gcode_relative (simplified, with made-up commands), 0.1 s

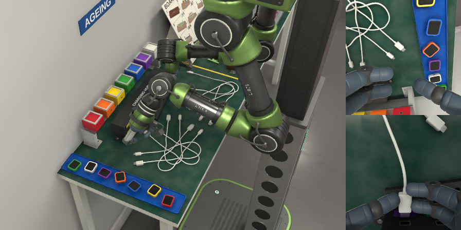R 402 -148 34, -1 1 -100, -11 99 1, 9, tips 0 -13 129, 12 11 130, -12 15 130. L 315 286 173, 19 -6 -98, 29 96 0, 25, tips 0 22 130, 12 -21 131, -12 -21 131. Base. Camera -217 1102 1292, 31 -62 -72, -90 -44 0

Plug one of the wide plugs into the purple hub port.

T1 G91 G1 X1.1 Y-0.4 Z0.2 A0.0 B0.0 C0.0 S0.0
T2 G91 G1 X0.0 Y0.0 Z0.0 A0.0 B0.0 C0.0 S25.3
